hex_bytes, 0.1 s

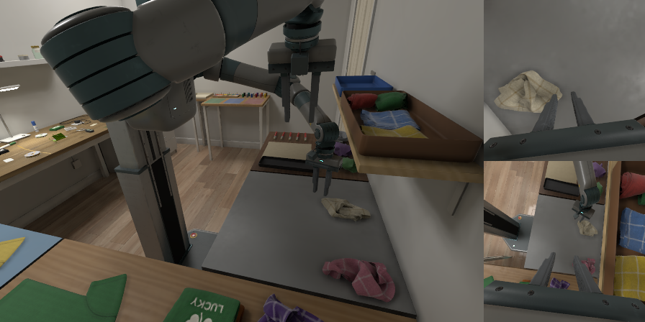R 132 169 551, 9 96 27, 96 -2 -28, 46. L 299 571 798, 2 100 -1, -77 2 63, 35. Camera 1377, -2 46 89, 100 5 0

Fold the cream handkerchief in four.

77B7B88B28068B5808A477F37F28247F8801827BAA
